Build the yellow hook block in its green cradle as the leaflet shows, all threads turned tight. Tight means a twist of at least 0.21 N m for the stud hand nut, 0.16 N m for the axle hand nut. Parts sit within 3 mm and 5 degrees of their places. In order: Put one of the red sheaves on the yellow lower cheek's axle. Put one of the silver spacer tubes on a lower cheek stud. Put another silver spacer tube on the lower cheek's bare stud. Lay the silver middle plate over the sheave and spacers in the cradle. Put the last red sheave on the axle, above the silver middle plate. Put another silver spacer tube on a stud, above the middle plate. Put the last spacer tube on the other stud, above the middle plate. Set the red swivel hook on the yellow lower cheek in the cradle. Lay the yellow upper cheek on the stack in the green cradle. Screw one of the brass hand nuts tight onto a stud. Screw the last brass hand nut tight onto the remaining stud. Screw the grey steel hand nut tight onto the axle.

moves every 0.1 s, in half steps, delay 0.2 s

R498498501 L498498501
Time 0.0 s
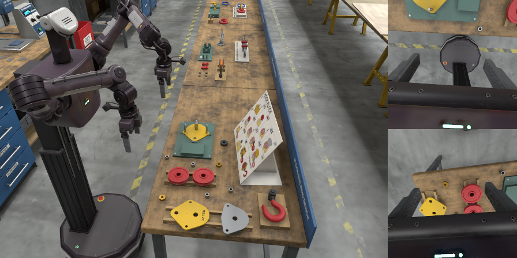C537 R437696490500600500515500599110e379611443 L466684572500600500485500401110e421605633

hold
R498498497
R498498491499502498500 L497500502
R499496486498504497500
R497492480498506497500e487494500
R498492474498508497500e483492500
R499492468498508497500e482496499
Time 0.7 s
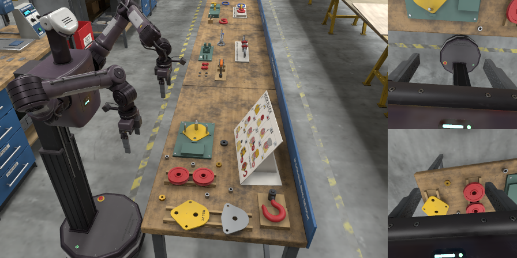C537 R437695486502600499519501598110e377611443 L466684572500600500485500401110e421605633

R498490461496510495500e478496497
R498488457498512494500e474496495
R496488451498512494500e470498493
R493488448498512494500e466500495
R489486446498514494500e464500495
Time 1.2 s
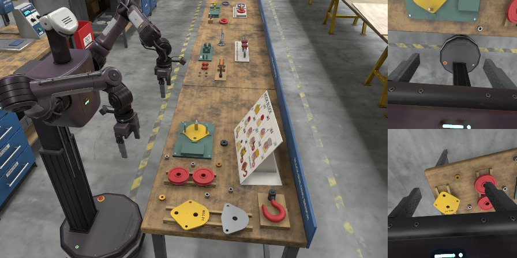C537 R437692475506600497528501596110e369610440 L466684572500600500485500401110e421605633

R488488444498516494500e462502493
R485490444498516494500e460504493
R481492442500516493500e457508492
R478494441500516493500e456512491
R475498444502516493500e457518490
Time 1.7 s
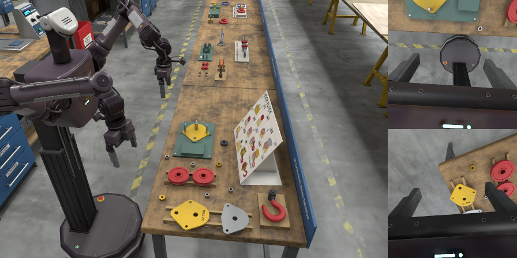C537 R435690459511599495541500591110e356612438 L466684572500600500485500401110e421605633

R473502448505516494500e457522490
R472506453505516494500e457524490
R470510457506514495500e460528490
R472516463506512495500e462532489
R473522470509510496500
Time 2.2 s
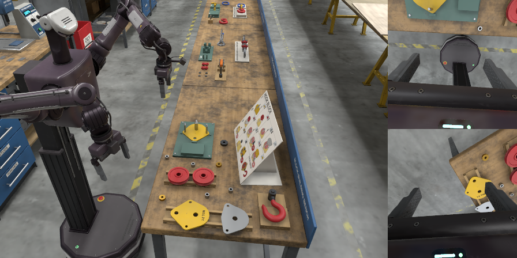C537 R428691444516599499554492584110e343620434 L465684572500600500485500401110e421605633

R473526478509508496500
R477530482510508497500e475542486
R481534492512506496500e481550484
R486538501512502496500e485554484
R489540508512498499500e492554483
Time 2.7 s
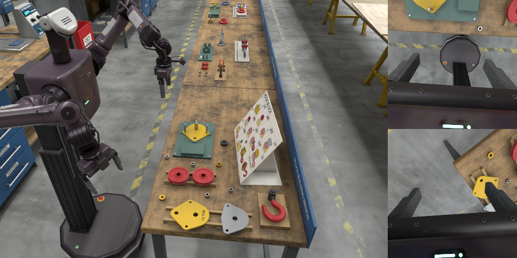C537 R422701437521597509560480578110e333632431 L465684572500600500485500401110e421605633

R494540515512496499500e500556483
R500540520512494499500e507556482
R502538526512492499500e511552484
R504538529509490498500e515550486
R508536534507488500500e522544486
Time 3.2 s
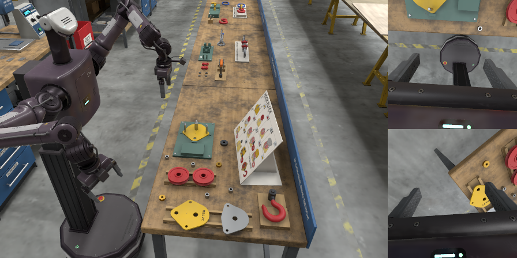C537 R422711441522596520556471578110e332646427 L465684572500600500485500401110e421605633

R510534537506486501500e526538485
R510530537504484502500e532534486
R512526536503482500500e536528488
R511522534500482500500e536520491
R510520533498482501500e538514491
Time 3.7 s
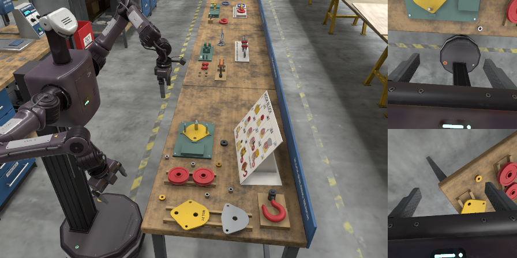C537 R425721451517594528543467584110e339656424 L466684572500600500485500401110e421605633

R509520528497482502500e538512491
R508516524496482501500
R506512521494482502500
R505510514491482502500
R504508509491484502500e533498498
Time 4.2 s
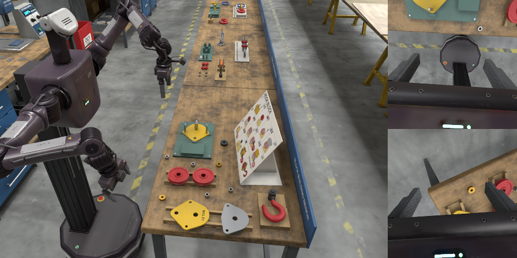C537 R428726458511596527528471592110e348658422 L465684572500600500485500401110e420606633

R502508506490486503500e530496497
R501506502490486503500e532482499 Le505500496
R500504497488486504500 L497500502
R500498490485486504500e527474502
R498498487485486504500e523470500
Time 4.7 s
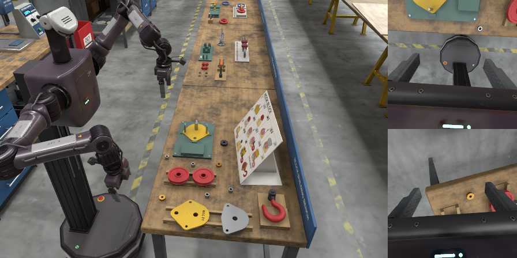C537 R429728458506598520518479596110e355657422 L465684572500600500485500401110e421605633

R496498485487488502500e520470503
R496498485487492502500e516476501
R495498486490494503500e513484500
R495496486490494503500e514482502
R495496486491494502500e512482503
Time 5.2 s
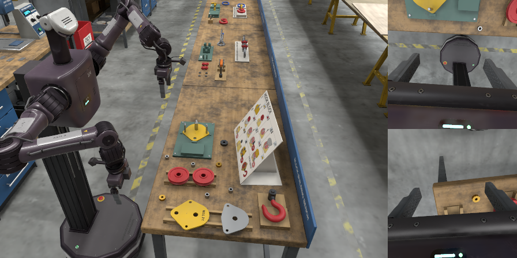C537 R428728453502600508508492599110e359651422 L465684572500600500485500401110e421605633

R496496488491496502500e512482503
R494496489493498500500e511486504
R496496491494498502500e506484501
R497496492496498501500
R496496495
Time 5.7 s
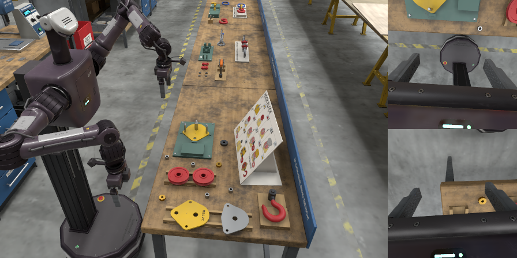C537 R428728450500600502505498600110e360647423 L465684572500600500485500401110e421605633

R497496500498498501500
hold
hold
hold
hold
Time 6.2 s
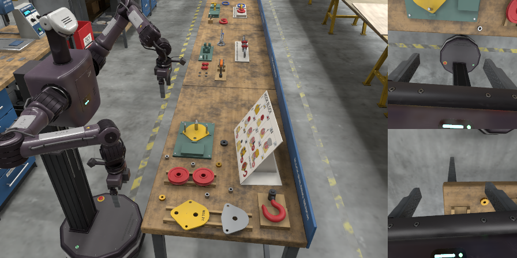C537 R428727449500600500504500600110e361647423 L465684572500600500485500401110e421605633

hold
R495498504
hold
R497496502
hold
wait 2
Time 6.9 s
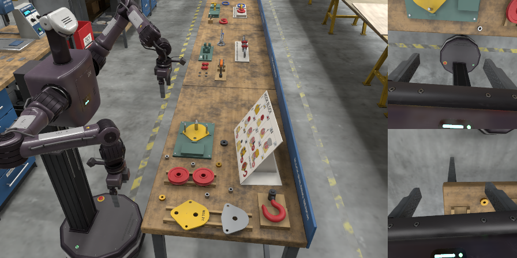C537 R427727449500600500504500600110e360647423 L465684572500600500485500401110e421605633

B505504504
B514512512
B525522521
B533530528
R508498511 B539535533
B543538535
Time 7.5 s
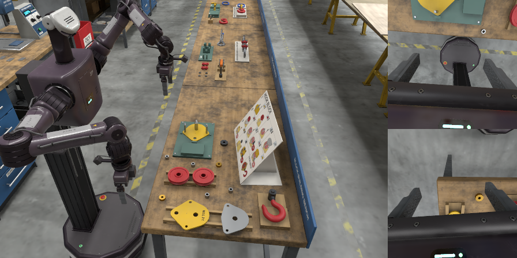C537 R439727457500600501499499600110e380646431 L472684581500600501489501401110e427606644

B543538535
B539535533
B533530529
B526523523
B517515515
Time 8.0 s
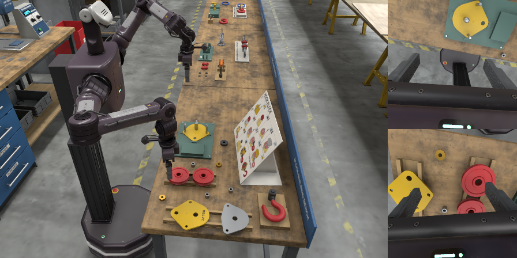C537 R478727489499600500486500599110e418647453 L494685616500600500502500400110e439605670

hold
hold
hold
hold
hold
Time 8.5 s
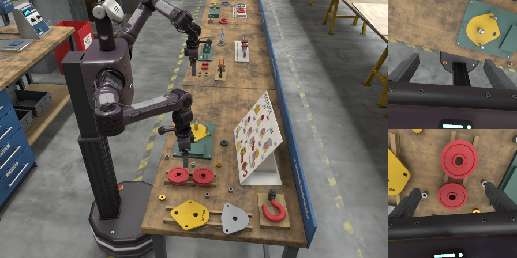C537 R486727498500600500483500598110e425648457 L497684626500600500506500400110e440605676

hold
hold
hold
hold
hold
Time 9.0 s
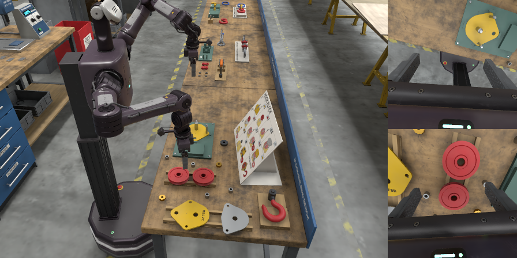C537 R486727498499600500483500598110e426647458 L498685626500600500506500400110e441605676

R495508504 L498508507
R493522508 L499522516
R487544512 L499542526500504500500
R482560516e506522498 L498558534500508500500
R478570517e510528500 L497574542500512500500
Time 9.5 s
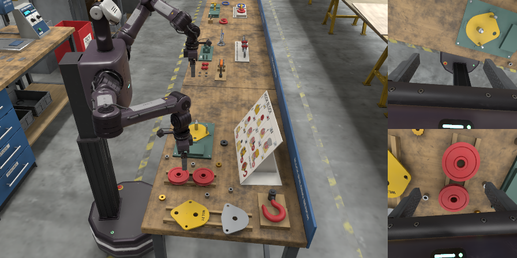C537 R485731498500600500483500598110e427648458 L498687627500600500505500400110e442608678

R476570515e511526502 L496584548500516500500
R482558513e511520502 L497588550499518498500
R486546511e508514501 L497586550499518498500e513554538
R490530510e508510501 L496578545500516500500e516556535
R495516506 L497568540500512500500e514554529
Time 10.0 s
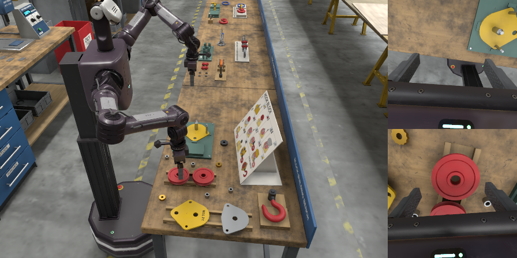C537 R480749502499600500483500599110e428655457 L497710639500600500492500400110e444618688

R495506504 L498554531500508500500e508542521
L498542524500506500500e506536515
R497498500 L496526515e504526512
L497514510e503520510
L496506505
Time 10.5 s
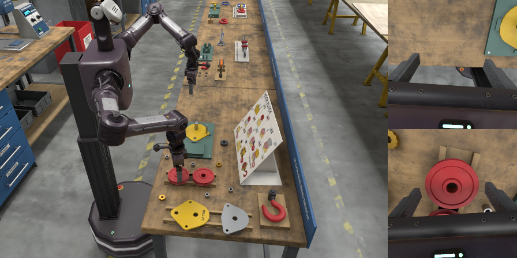C537 R479752503500600500483500599110e428656457 L497726647499600500482500402110e445630694

hold
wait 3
L497498502
hold
L497498502
hold
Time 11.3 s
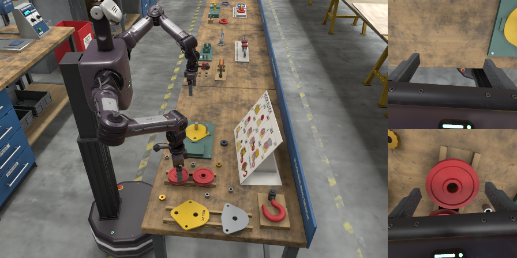C537 R479752503500600500483500598110e428656457 L497727648499600500482500402110e445631695

hold
R500508500499502498500
R503516500
R501524502
R500528503500500500476
R498522501
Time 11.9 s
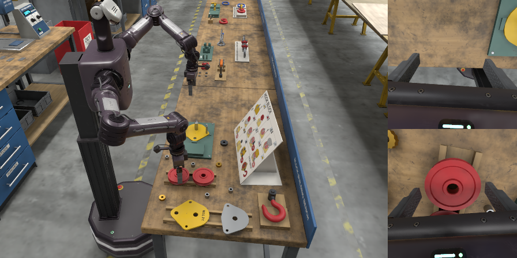C537 R480756503500600500484500599110e430656458 L497727648499600500482500402110e445631695

R497512500
R497504500
hold
hold
hold
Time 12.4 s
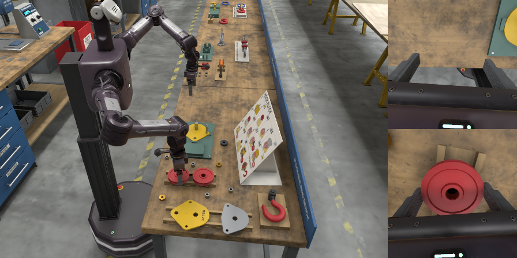C537 R480759503500600500484500599099e431656458 L497727648499600500482500402110e445631695

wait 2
R497490500
R497478502
R503466518
R507462532500496497500
R512460559500480497500
R517462580500462500500
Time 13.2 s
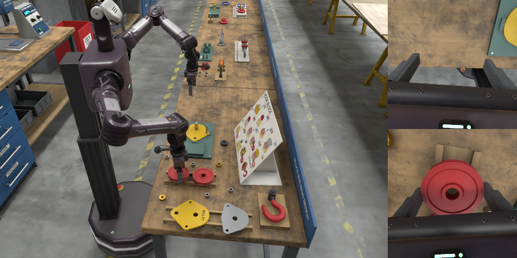C537 R481754506501600500483500598099e432656459 L497727648499600500482500402110e445631695

R521468592500438500500
R521474592500420500500
R519476588500410500500
R518478587500408500500
R518480584500410500500
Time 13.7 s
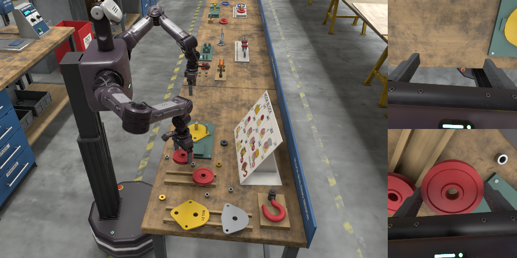C537 R486747529500600500428500570099e452650470 L497727649499600500482500402110e445631695

R518480584500410500500e564476569
R519480586502408499500e558474574
R519480586502408499500e551474574
R518480584502408499500e545480576
R518480584500408497500e540480580
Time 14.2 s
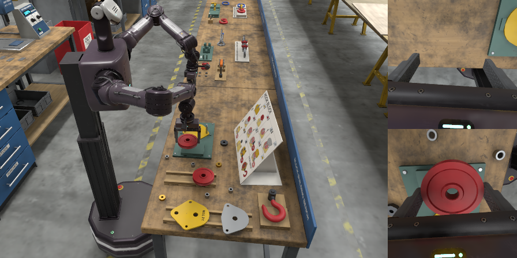C537 R491744553499600500401500489099e468644489 L497727649499600500482500402110e445631695

R518482584500410497500e535480584
R518482584500410500500e529480586
R518484584500410500500e523482588
R518484584502412499500e517484590
R517488580502428499500e511486584
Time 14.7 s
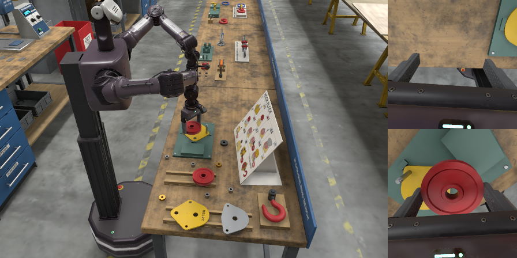C537 R497740577499600500445500416099e477639512 L497727649499600500482500402110e445631695

R517492572502448499500e507494580 L496498498
R513496560502468499500e504502569
R509500546500484500500e502506553
R505504526500492500500e502510533
R501504512e502508519
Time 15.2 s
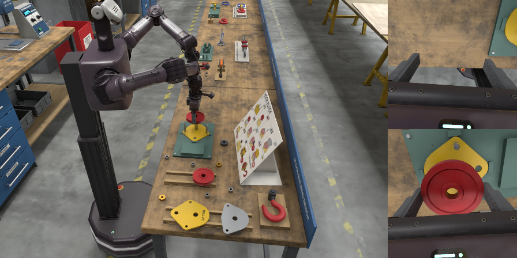C537 R501740597499600500488500401099e479638532 L497727649499600500482500402110e445631695

R498502501e502508506
Re501502504
R498494497
hold
hold
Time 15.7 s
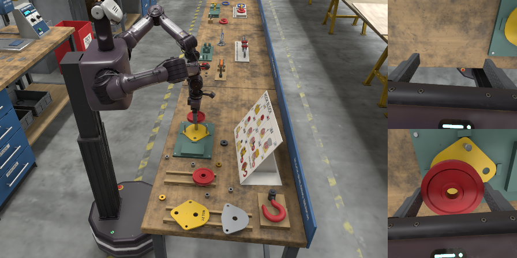C537 R502742597499600500488500401099e479639534 L497727649499600500482500402110e445631695

hold
R499494496
R498494494
hold
hold
hold
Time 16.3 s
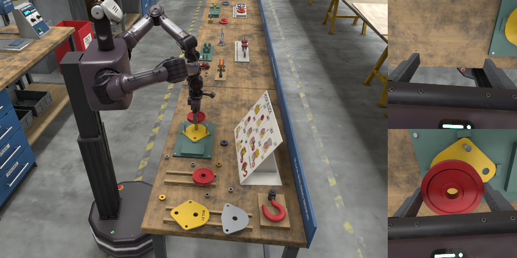C537 R502742597499600500488500401099e479639534 L497727649499600500482500402110e445631695

R499502498
R499512498500500497500
R498520497
R498524497
R498524497
R499524498
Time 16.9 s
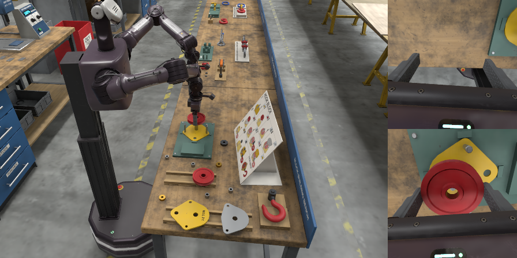C537 R502746597500600500488500401099e480642534 L497727649499600500482500402110e445631695

R499530498
R498536497
R498534497
R497526500
R496514498
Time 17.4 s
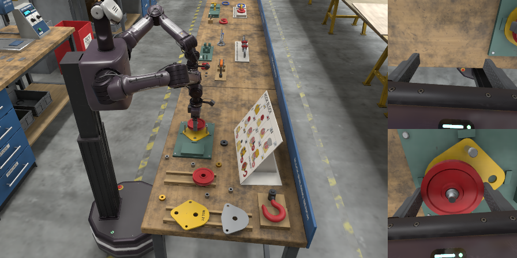C537 R502757597500600500488500401099e481648536 L497727649499600500482500402110e445631695

R498510497500500500511
R498504497
hold
hold
hold
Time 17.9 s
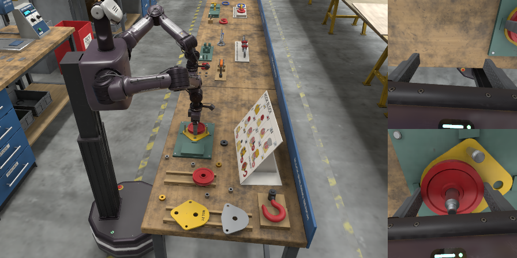C537 R502760597500600500488500401101e481650537 L497727649499600500482500402110e445631695

hold
R499500498
hold
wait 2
R498488497
R498472497
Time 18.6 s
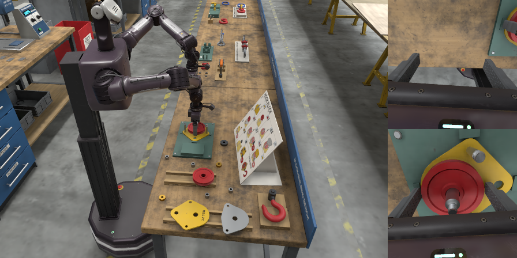C537 R502760597500600500488500401110e481650537 L497727649499600500482500402110e445631695

R498450497e495466494
R496436495500500500460
R497436490500500500460
R499444478500500500460
R502456449500502500460
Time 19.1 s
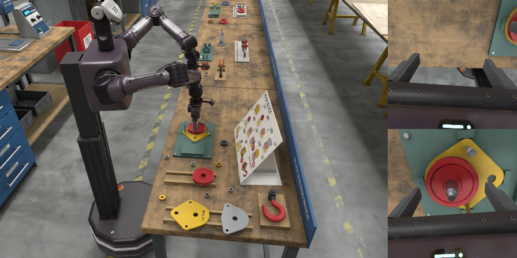C537 R502749597500600500488500401110e479642534 L497727649499600500482500402110e445631695

R504466422501504502460
R506478401501506502463
R506488391500508500500e482484419
R504496389500512500500e477488420
R504502389500514500500
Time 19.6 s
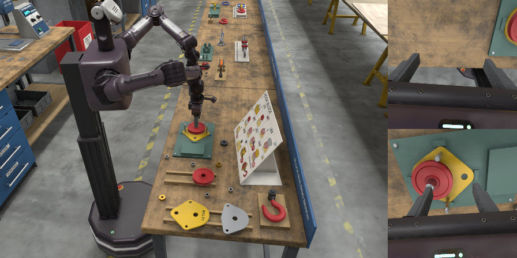C537 R504739575500600501484501401046e476635514 L497727649499600500482500402110e445631695

R506506391500514500500
R506508391498514501500e470520423
R506508388498512501500e465526424
R504508389500512500500
R504508389499514498500e457526432
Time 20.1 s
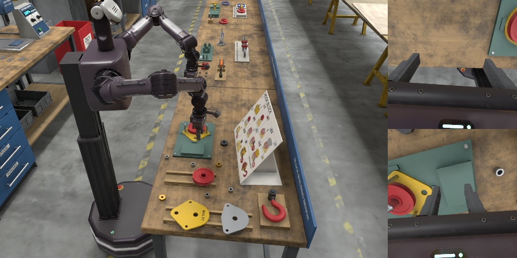C537 R506741548500600501472500404041e467638490 L497727649499600500482500402110e445631695

R504508389499514498500e457530440
R506508391500514500500e458520451
R506508391498514501500e460522457
R507508392498514501500e460526460
R506512391500512500500
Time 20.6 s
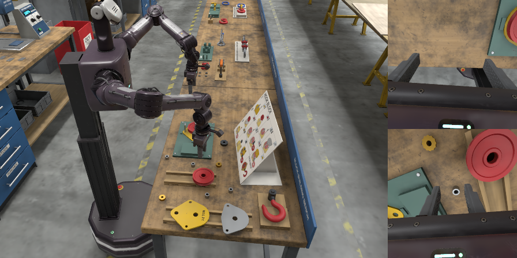C537 R509743517500600501460501408041e454644473 L497727648499600500482500402110e445631695

R507514392499512498500
R505518396499512498500
R504526409500508500500e490526490
R504532425498506501500
R502536446
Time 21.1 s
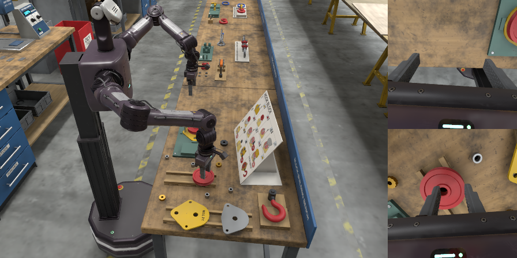C537 R511748488500600501450501414041e446650466 L497727648499600500482500402110e445631695

R502534466499502498500e506524501
R498526484
R496518495
R498506501
hold
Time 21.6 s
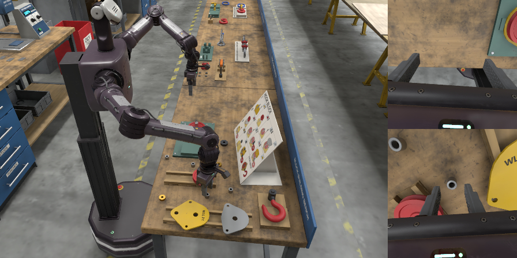C537 R512757476500600501448500415041e446655465 L497727648499600500482500402110e445631695

hold
R498498501
hold
R498506504
R499514506
R501522504
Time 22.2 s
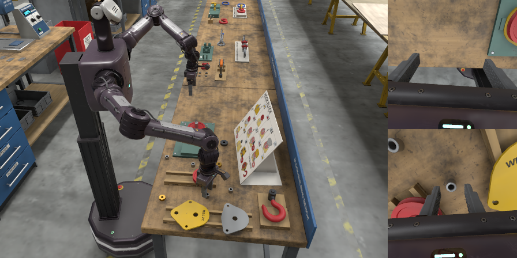C537 R512759477500600500448500415041e446655465 L497727648499600500482500402110e445631695

R500526503499500498468
R497522502
R497512502500500500500
hold
R498500501
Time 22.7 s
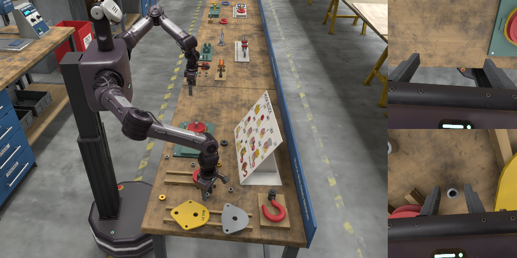C537 R512765477500600500448500415027e448658467 L497727648499600500482500402110e445631695

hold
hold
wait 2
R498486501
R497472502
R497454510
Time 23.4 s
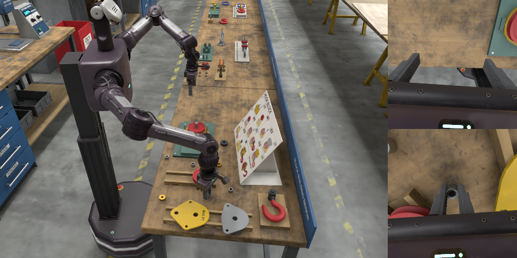C537 R512765477500600500448500415018e448657467 L497727648499600500482500402110e445631695

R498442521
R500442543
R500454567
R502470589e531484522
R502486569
